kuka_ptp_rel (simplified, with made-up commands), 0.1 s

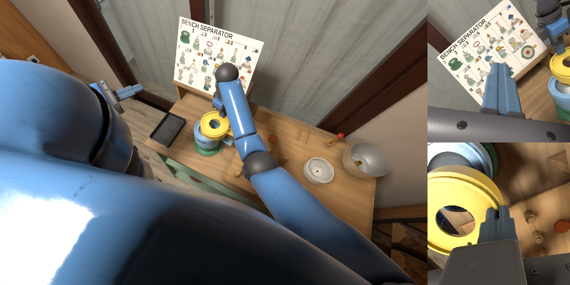R joints -44 44 65 0 -108 -32, 512 195 253, 2 2 -100, 97 -25 2, 4. L joints 82 5 142 94 -107 103, 323 410 483, 92 -33 -21, -38 -63 -67, 0. Torso joints 717. Base. Camera 86 28 882, 40 20 -90, 45 -89 0

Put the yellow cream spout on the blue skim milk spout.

R: PTP_REL {A1 -0.79, A2 1.41, A3 -3.93, A4 -0.27, A5 2.32, A6 0.36}
R: GRIP(0.2)
L: PTP_REL {A1 -0.01, A2 -0.02, A3 0.11, A4 0.00, A5 0.01, A6 0.06}
L: GRIP(0.2)
